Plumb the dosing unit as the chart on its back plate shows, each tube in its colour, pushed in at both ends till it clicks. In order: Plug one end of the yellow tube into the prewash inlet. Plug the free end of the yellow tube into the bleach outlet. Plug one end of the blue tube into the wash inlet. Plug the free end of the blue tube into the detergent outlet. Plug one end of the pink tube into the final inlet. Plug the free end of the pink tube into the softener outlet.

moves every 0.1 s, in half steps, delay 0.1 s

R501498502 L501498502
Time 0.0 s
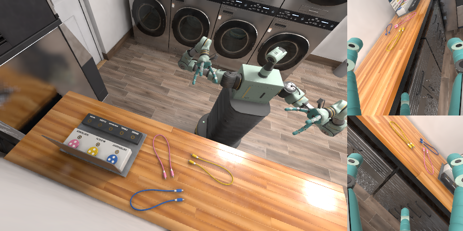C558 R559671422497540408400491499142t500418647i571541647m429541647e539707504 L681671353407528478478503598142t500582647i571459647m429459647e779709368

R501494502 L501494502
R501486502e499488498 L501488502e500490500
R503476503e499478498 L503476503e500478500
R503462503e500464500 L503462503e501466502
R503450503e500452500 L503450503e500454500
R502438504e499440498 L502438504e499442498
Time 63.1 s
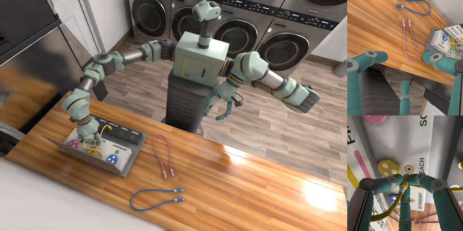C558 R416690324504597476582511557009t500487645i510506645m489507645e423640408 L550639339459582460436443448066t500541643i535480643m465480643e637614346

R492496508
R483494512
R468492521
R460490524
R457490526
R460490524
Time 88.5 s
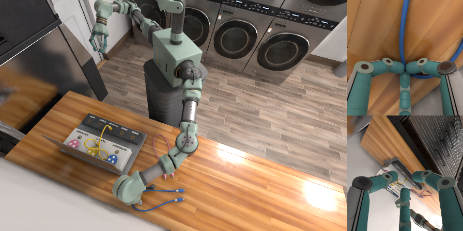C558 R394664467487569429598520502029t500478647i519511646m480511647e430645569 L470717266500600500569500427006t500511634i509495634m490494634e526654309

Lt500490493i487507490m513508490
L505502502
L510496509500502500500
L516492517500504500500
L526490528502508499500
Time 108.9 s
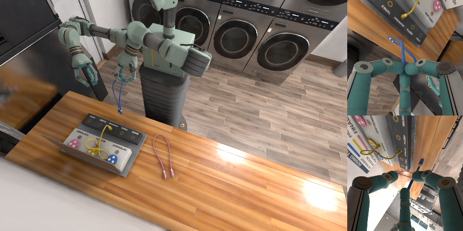C558 R401664396537569438572520566029t500478647i519511646m480511647e362645497 L440648390458585469441448438004t500508633i509494634m491495634e523597370

R501500502501498502500 L406532535483534501500
R496512500501488506500 L425534529485526500500
R486528498504474514500 L441538524489520500500
R474550496505456522500 L458538519
R464566494508442527500 L472538515
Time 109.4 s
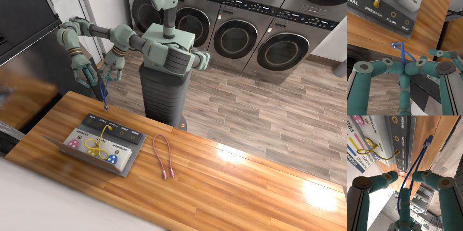C558 R399668396540572443563523574029t500478647i519511646m480511647e361645495 L424655396452582469431443455004t500508633i509494634m491495634e510601374

R459578492507432530500 L479532512
R459580492506428528500 L483524512
R464574494503430523500 L486514513
R470564496502436519500 L489506514
R475554498501446513500 L490502513
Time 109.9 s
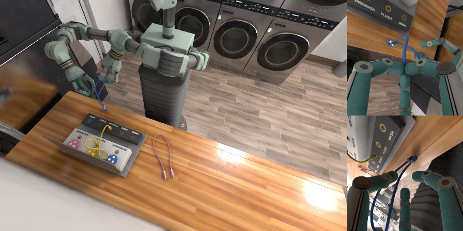C558 R391684395547582467518527594029t500478647i519511646m480511647e359646484 L419660398452582469431443456004t500508633i509494634m491495634e505604376

R479542498500456509500 L491500510
R487526499501472506500
R494512501
hold
R503498503500498500500
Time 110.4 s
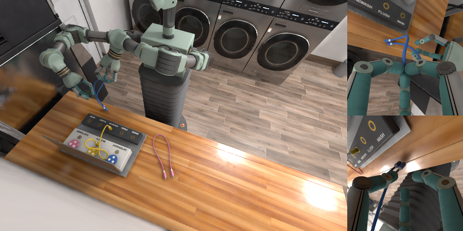C558 R387690395549584477498527596029t500478647i519511646m480511647e359647479 L418661399452582469431443456004t500508633i509494634m491495634e503604377

hold
hold
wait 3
R504496500 L506498499
hold
hold
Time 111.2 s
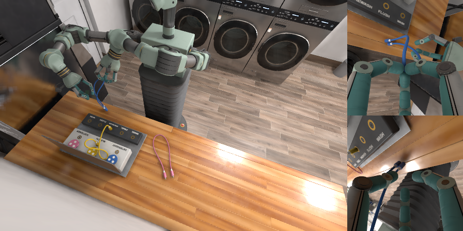C558 R388690395550584478497527596029t500478647i519511646m480511647e359647478 L418661399452582469431443456004t500508633i509494634m491495634e504604377

hold
hold
hold
R500496504 L499498503 B500502500
R493496505 L493498505 B500504500
R488496507 L488498507 B500507500
